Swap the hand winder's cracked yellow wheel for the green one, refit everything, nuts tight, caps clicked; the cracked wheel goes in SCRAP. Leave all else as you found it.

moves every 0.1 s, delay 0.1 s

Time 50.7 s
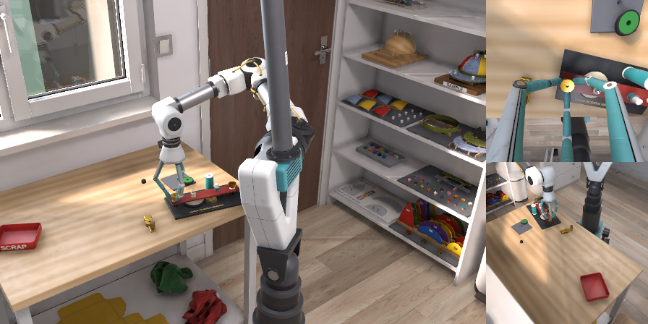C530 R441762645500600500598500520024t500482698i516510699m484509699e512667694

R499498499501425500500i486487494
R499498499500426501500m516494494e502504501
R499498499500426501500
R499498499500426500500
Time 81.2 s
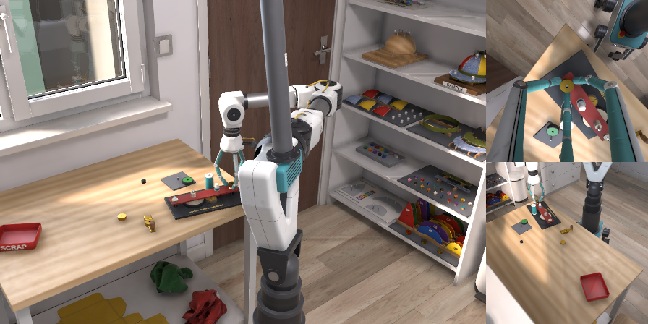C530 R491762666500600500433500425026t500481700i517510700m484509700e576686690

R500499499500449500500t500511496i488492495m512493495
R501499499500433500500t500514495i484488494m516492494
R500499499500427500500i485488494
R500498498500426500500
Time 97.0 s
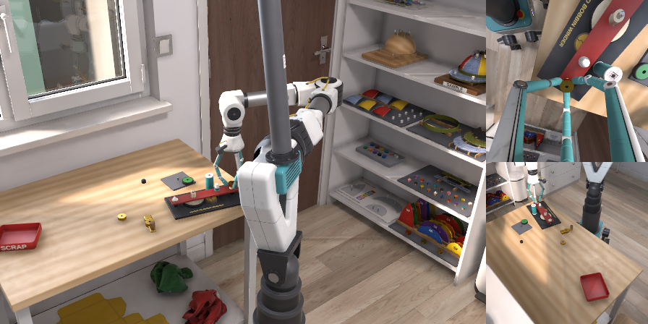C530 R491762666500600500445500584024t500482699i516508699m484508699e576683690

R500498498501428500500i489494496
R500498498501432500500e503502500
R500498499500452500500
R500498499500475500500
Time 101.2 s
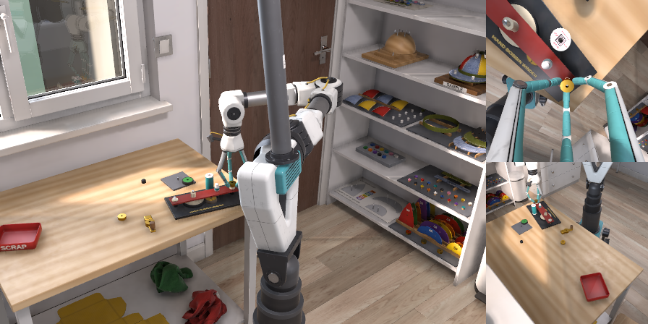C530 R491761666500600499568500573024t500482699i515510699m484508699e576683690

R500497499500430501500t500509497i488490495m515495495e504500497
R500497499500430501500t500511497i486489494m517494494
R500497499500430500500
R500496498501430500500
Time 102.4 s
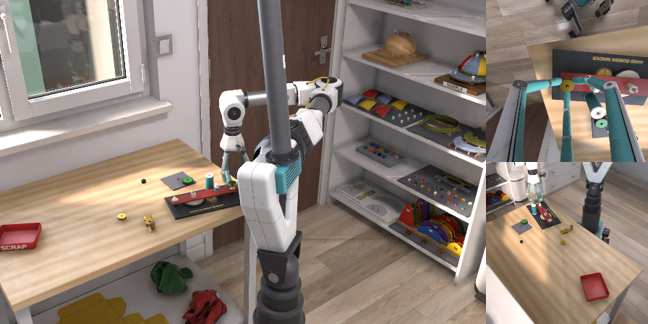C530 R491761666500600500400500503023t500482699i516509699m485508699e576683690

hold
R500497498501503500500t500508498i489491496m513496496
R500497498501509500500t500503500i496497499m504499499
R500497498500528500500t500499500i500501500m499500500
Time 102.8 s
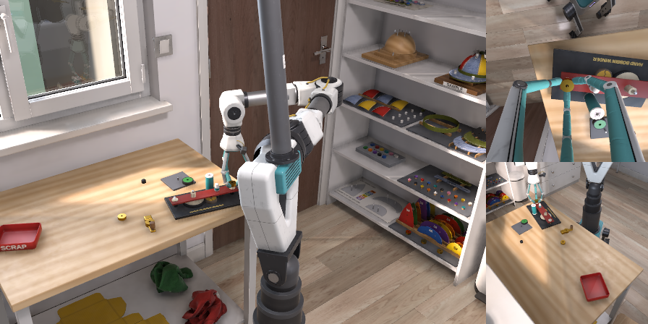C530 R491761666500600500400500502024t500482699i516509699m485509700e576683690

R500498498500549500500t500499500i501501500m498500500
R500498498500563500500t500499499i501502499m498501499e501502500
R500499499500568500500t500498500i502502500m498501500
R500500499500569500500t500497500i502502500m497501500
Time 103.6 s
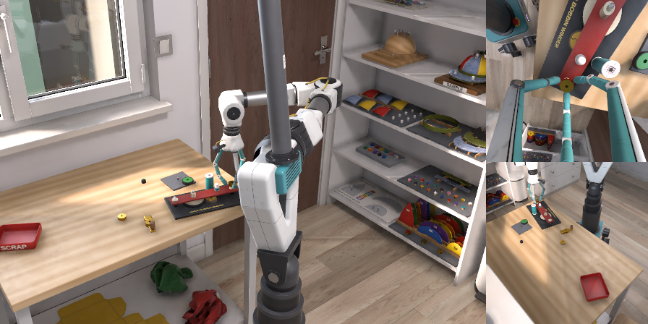C530 R491761666501600500477500597034t500477699i520512700m480511700e576683690

R500499498500569501500
R500499498500569500500
R500499498500570500500
R500499499500570500500e503503500
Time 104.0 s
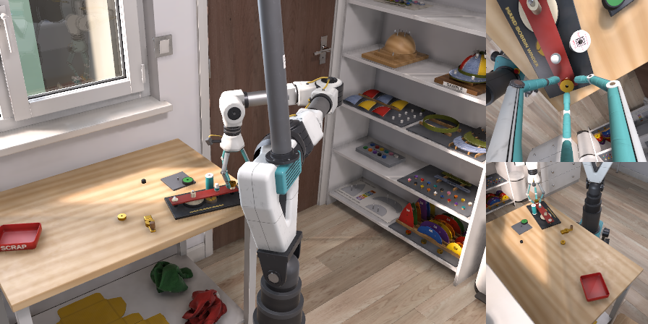C530 R491761666500600500557500582036t500476699i521512700m479512700e576683690

R500499499500566500500
R500499499500546500500
R500499498500524500500
hold
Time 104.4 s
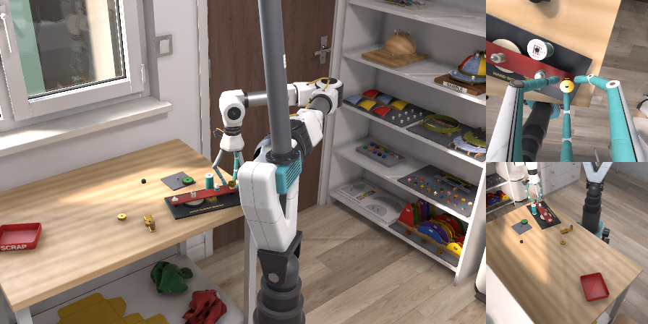C530 R491761666500600499598500520036t500476699i521512700m479512700e576684690

hold
hold
R501499499t500502500i497498500m503499500
R501499499500499500500t500504500i495497500m505498500
Rt500504500m505497500
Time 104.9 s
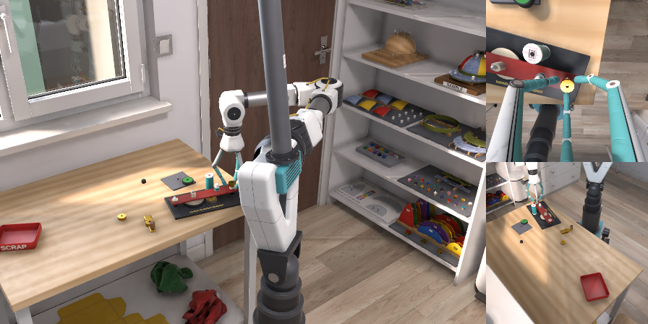C530 R491761666500600499599500513035t500476699i521512700m479512700e576684690

R501498499500498500500t500504500i495497500m505497500
R500498499500497500500t500504501i499500500m501499500
R500498499501492500500t500500501i499499499m502499499
R500498498501473500500t500504498i493496497m508496497
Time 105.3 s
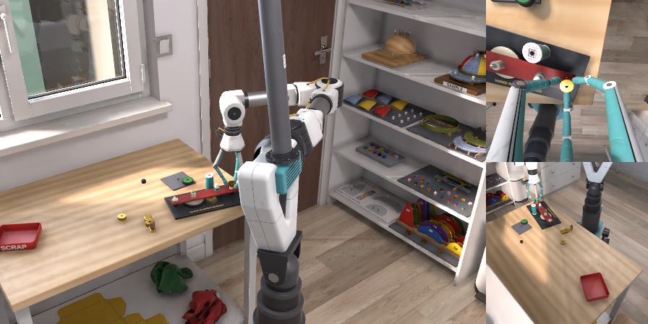C530 R491761666500600499599500515026t500480700i517510700m483510700e577683690

R500498498500452500500t500509496i487492495m515492495
R500497498500437500500t500513495i484489494m518490494
R500497498500432500500t500512496m516491494
R500496498500431500500
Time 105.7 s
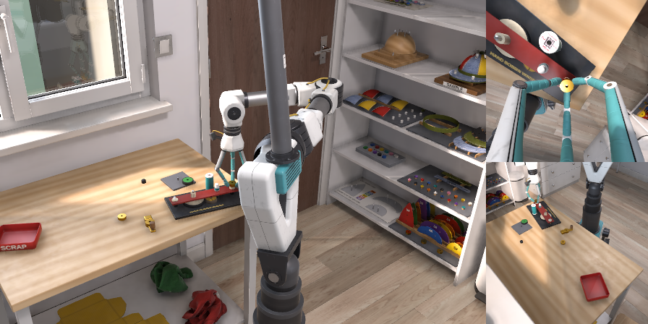C530 R491761666500600500582500558023t500481699i515510699m485509699e576683690

R500496498500430500500
R500497499500430500500i485489494
R500498499500430500500
R500498499500431500500
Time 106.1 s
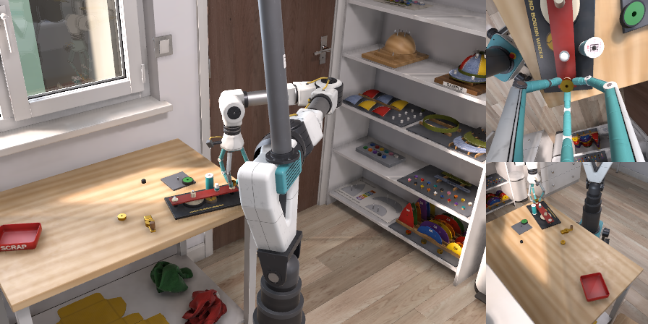C530 R491761666500600500511500599023t500482699i515510699m485509699e576683690

R501499498500431500500
R501499498500431500500
R501499498500430500500
R500498498500430500500
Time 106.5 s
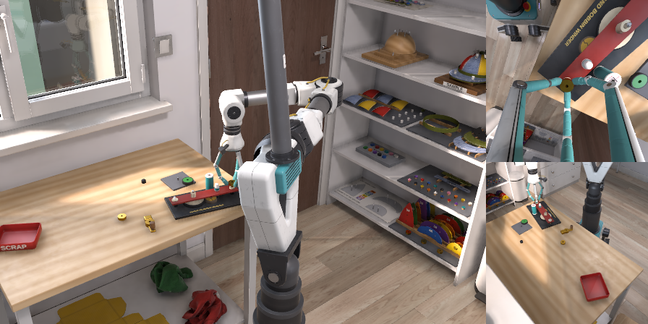C530 R491761666500600500434500575023t500482699i515509699m485509699e576683690

R500498498500434500500
R501498498500454500500e502502499
R501499499500476500500
hold
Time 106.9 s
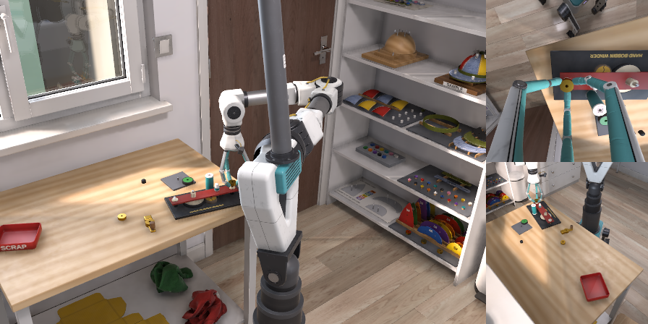C530 R491760666500600500400500508023t500482699i515509699m485509699e576683690

Ri485488494m514490494
hold
R501497498
R501492498
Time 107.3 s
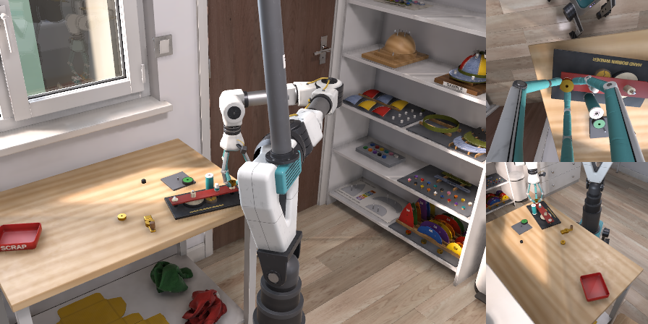C530 R491760666500600500400500501023t500482699i515509699m485509699e576683690

R498485499
R487476500
R472470501
R453468502
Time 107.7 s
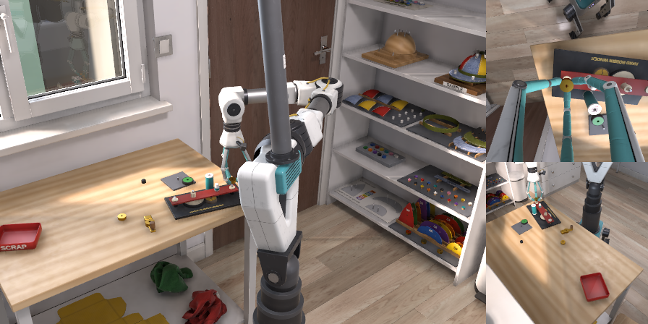C530 R490756666500600500400500501023t500481699i516509699m485509699e575684690

R439470503
R429480504
R425492504
R426508504e425519503
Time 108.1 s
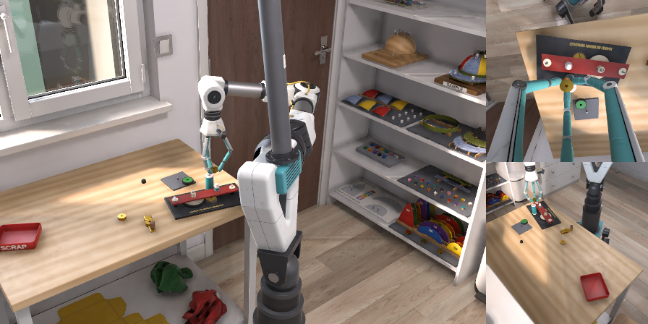C530 R471747668500600499400500501023t500481699i516509699m485509699e552691697

R427520504501500500500i485489494m513490495e434516499
R430529504
R430533504
R432535504
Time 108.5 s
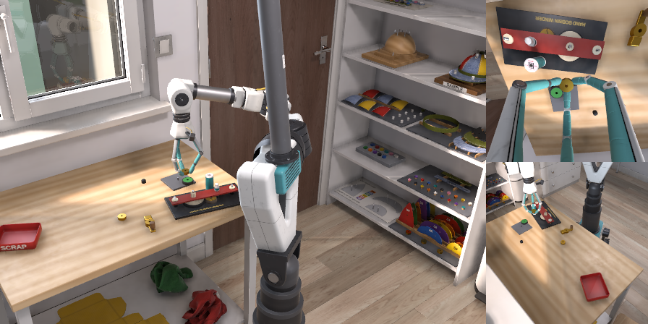C530 R445752670502600499400502502023t500481699i516509699m485509699e526698698

R434536504
R443536504
R454533503e465503488
R473525502e482496494
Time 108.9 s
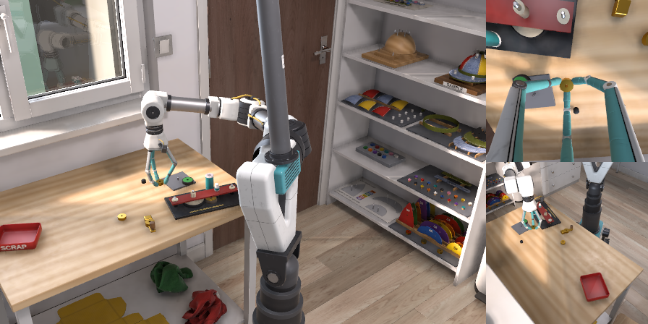C530 R422765672502600499400502501023t500481699i516509699m485508699e506704693

R488514502e493494498
R498507500e500498500
R501503499
hold
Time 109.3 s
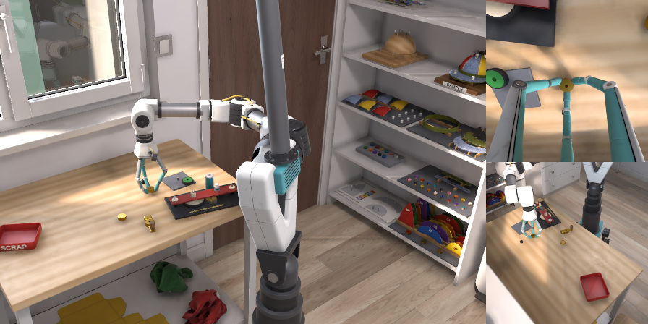C530 R414772672501600500400501502023t500481699i516509699m485508699e501702691

R501500499
hold
hold
Rt500506498i493494497m506495498
Rt500501500i500500501m501500500
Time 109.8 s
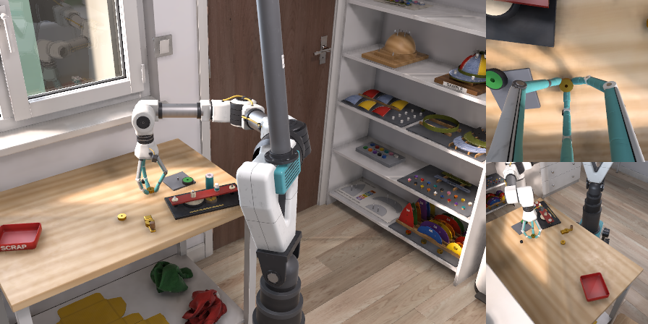C530 R415773672501600500400501501023t500481699i515508699m485508699e501702691

R501499499500501500500t500499500i501501500m499501500
Rt500499500i501501500m499501500
R501496499t500498500i502501500m498501500
R500492499t500497500i502501500m498501500
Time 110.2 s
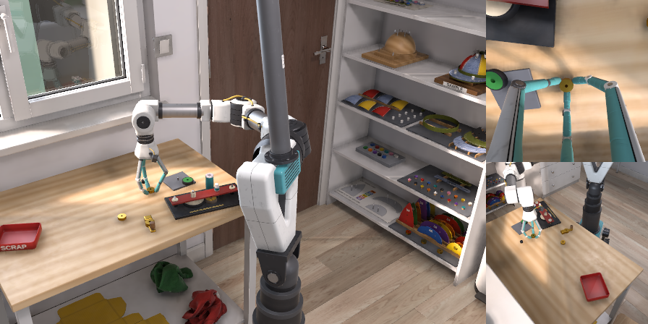C530 R415773672501600500400501502027t500479699i517510699m484510699e502702691

R500487498500499500500t500491500i508505500m491505500
R502483498500503500500t500486500i513507500m487507500
R509478496500520500500t500483500i516509500m484509500
R518475493501540500500t500484500i515509500m485509500
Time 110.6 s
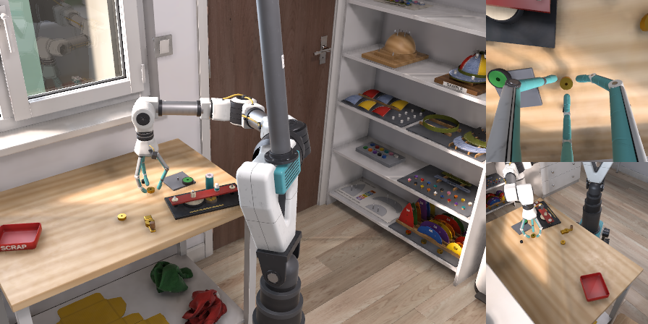C530 R415769672501600499400501504051t500467699i527515700m473515699e501701691

R525475490501556500500t500491500m490506500
R528478489501563500500
R530481489500566500500
R530483490500567500500
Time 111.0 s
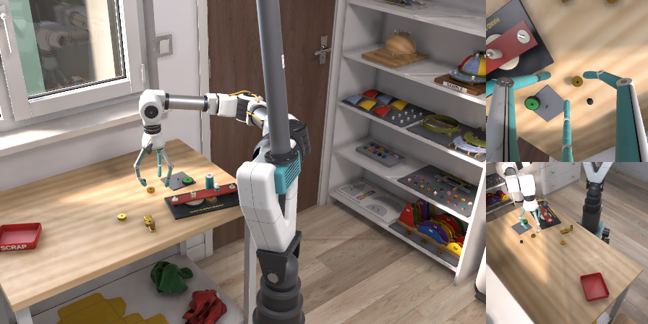C530 R423761669500600500423500564077t500455699i539523699m461522699e507699694

R530484489500567501500
R529485489500567501500
R530486489500567501500
R530487489500567500500e522495505
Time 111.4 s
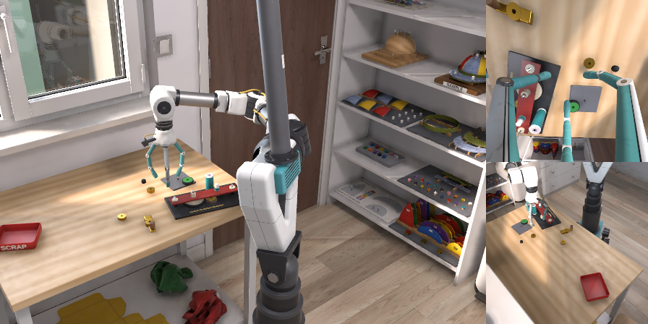C530 R433756666499600501493499600077t500455699i539523699m461523699e515699696

R530487489500567500500
R529488489500567501500
R529489489500567501500
R530489489500568501500
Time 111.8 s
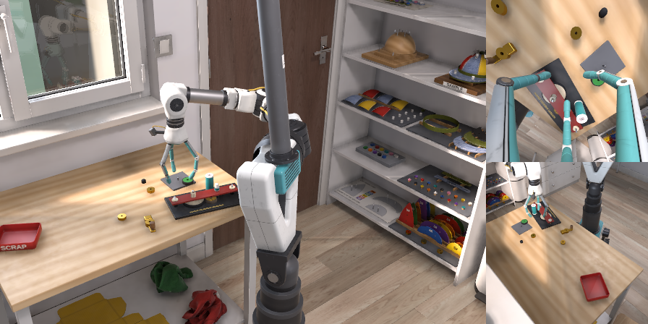C530 R444752663499600501568500574077t500455699i539523699m461523699e523697697

R530489489500568501500
R529490489500567501500
R529493489499567502500e526494502
R529497489499567502500e528493502
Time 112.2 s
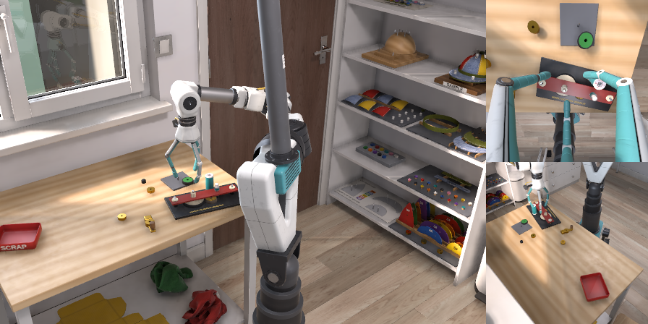C530 R454748659499600502600501502077t500455699i539523699m461523699e530696698

R530504489499567502500
R529511489500566502500
R526522490500561501500
R522529491499552501500
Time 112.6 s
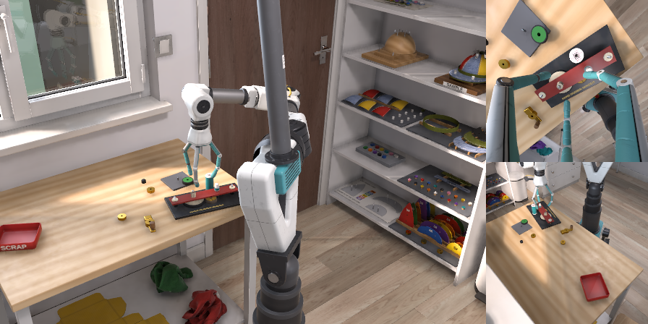C530 R464751656498600503571504429077t500455699i539523699m461523699e539694699

R515527494499533501500
R507519497500516501500
R502509498500505500500
hold
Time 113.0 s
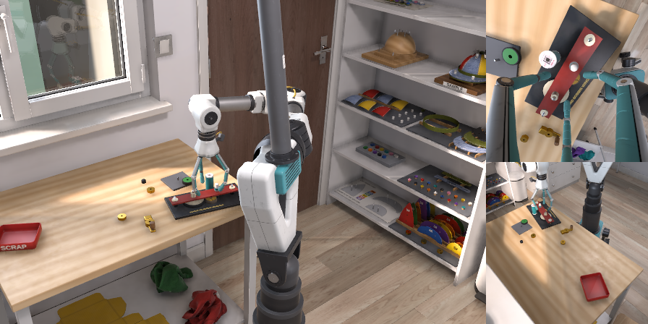C530 R469760654498600504539504408077t500455699i539523699m461523699e545696698

hold
hold
R501506498e506495498
R501513498
R501516499
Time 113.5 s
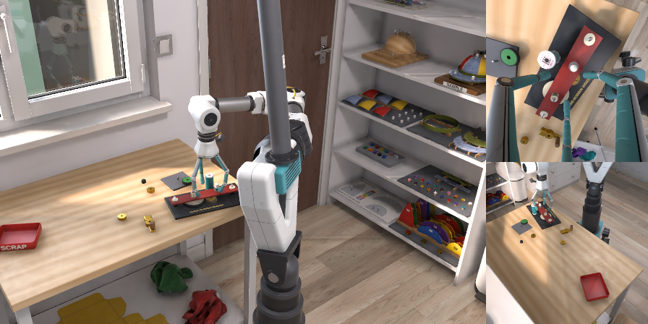C530 R469761654499600503538504408077t500455699i539523699m461523699e545696698

R500515500
R498509502
R498503503
hold
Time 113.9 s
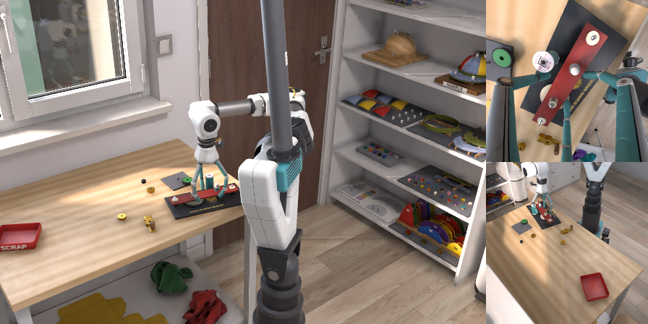C530 R469766655499600503539504408077t500455699i539523699m461523699e546696697

R500499501
R500499500
Ri500499500
Rm500499500
Rt500511500
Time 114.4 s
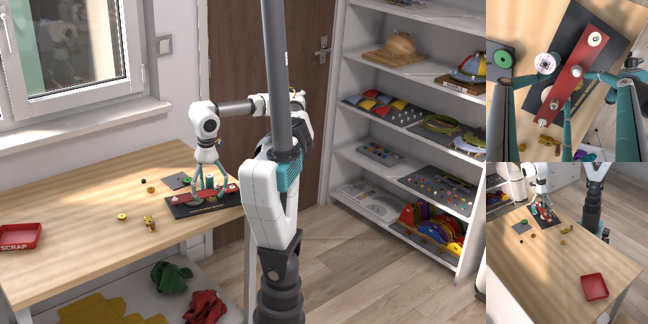C530 R468766656499600503538504408078t500455699i539524699m461524699e546696697

Rt500509501
Rt500509501
Rt500508501
Rt500510500
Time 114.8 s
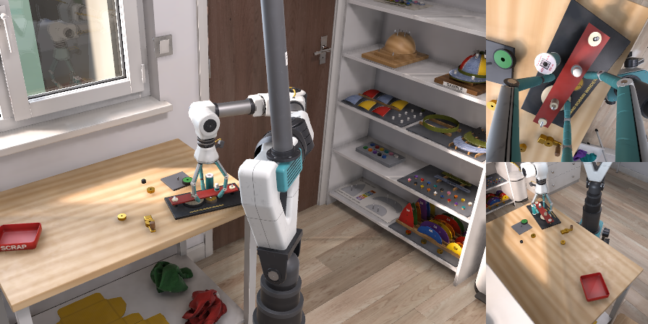C530 R468766656499600503538504408072t500465700i539524699m461524699e546696697

Rt500510500
Rt500510500i500498500
hold
hold
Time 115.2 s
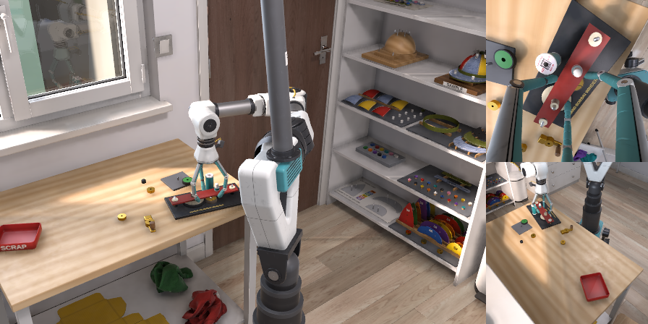C530 R468766656498600503538504408068t500472701i539525700m461525699e546696697

hold
hold
hold
hold
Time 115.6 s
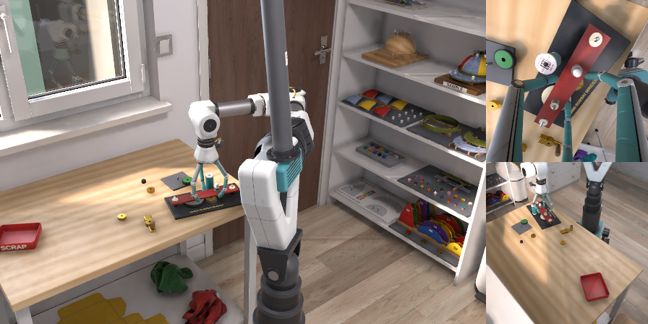C530 R468766656498600504538504408068t500473702i539525700m461526699e546696697

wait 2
R500498499
R500496499
R500494499
R500492499
R501490499
